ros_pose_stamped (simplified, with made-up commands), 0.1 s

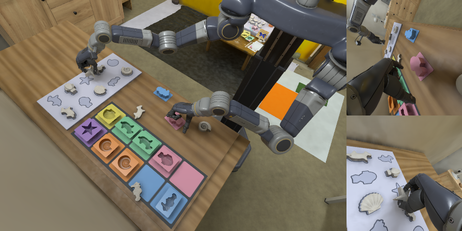R 523 -670 97, 0 1 -100, 63 -77 -1, 14, tips 15 26 124, 15 66 125, 7 44 64, -10 43 57, -22 41 52. L 462 -172 78, 45 -8 -89, 16 99 -1, 63, tips 15 6 125, 15 -100 125, 6 -44 74, -10 -40 66, -22 -39 59. Base. Camera 819 42 783, -45 -30 -84, -63 78 6
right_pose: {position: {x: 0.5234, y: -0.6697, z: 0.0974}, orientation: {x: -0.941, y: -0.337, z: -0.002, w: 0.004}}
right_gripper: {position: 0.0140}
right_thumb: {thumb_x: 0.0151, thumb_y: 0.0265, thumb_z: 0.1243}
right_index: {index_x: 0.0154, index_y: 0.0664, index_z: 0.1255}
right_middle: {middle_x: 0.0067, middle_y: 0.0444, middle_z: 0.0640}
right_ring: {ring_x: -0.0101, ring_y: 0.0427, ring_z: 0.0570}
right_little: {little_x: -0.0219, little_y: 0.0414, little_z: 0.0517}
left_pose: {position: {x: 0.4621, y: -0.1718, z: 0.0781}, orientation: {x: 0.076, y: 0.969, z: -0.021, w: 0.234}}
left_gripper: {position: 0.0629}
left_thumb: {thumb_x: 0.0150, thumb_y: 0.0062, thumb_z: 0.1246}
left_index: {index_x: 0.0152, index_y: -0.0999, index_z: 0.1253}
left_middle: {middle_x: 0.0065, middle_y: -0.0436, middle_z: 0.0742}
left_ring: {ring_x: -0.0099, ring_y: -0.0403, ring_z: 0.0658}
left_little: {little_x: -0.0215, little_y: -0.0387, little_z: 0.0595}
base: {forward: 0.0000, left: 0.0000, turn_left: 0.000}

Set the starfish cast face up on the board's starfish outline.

right_pose: {position: {x: 0.5432, y: -0.6972, z: 0.0864}, orientation: {x: -0.949, y: -0.317, z: 0.000, w: 0.001}}
right_gripper: {position: 0.0000}
right_thumb: {thumb_x: 0.0160, thumb_y: 0.0347, thumb_z: 0.1222}
right_index: {index_x: 0.0162, index_y: 0.0590, index_z: 0.1236}
right_middle: {middle_x: 0.0068, middle_y: 0.0445, middle_z: 0.0640}
right_ring: {ring_x: -0.0102, ring_y: 0.0429, ring_z: 0.0570}
right_little: {little_x: -0.0214, little_y: 0.0410, little_z: 0.0519}
left_pose: {position: {x: 0.4323, y: -0.1938, z: 0.0778}, orientation: {x: 0.089, y: 0.966, z: -0.023, w: 0.242}}
left_gripper: {position: 0.0624}
left_thumb: {thumb_x: 0.0151, thumb_y: 0.0061, thumb_z: 0.1246}
left_index: {index_x: 0.0152, index_y: -0.0998, index_z: 0.1253}
left_middle: {middle_x: 0.0065, middle_y: -0.0436, middle_z: 0.0743}
left_ring: {ring_x: -0.0099, ring_y: -0.0404, ring_z: 0.0657}
left_little: {little_x: -0.0214, little_y: -0.0390, little_z: 0.0596}
base: {forward: 0.0000, left: -0.0002, turn_left: 0.000}
